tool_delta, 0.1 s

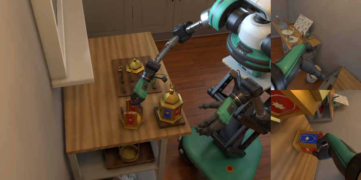R -20 1197 1142, -61 79 1, 2 3 -100, 0, tips 14 38 124, 23 53 125, 6 51 125, -10 43 56, -22 41 51. L 242 906 783, -79 58 19, 25 3 97, 96, tips 15 12 123, 21 -106 124, 4 -106 125, -13 -107 122, -28 -104 102. Base. Camera 1298, 0 70 72, 100 1 0

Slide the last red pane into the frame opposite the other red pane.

R502499503500501500500t500499500i500501500m500501500r500500500l501499501 L500500500
